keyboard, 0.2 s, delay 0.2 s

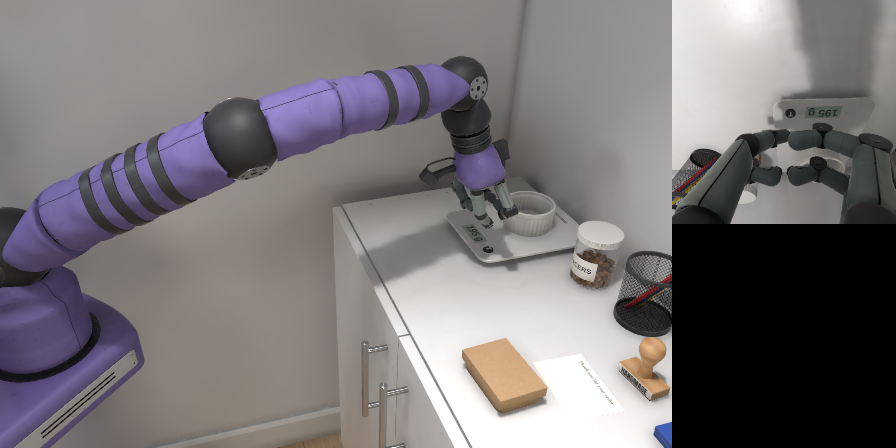R 235 541 861, 26 96 6, -25 0 97, 0, tips 0 0 146, 18 11 108, -18 11 108, -18 -11 108. Camera 628, -2 53 85, 100 3 0

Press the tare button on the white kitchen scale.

> f3
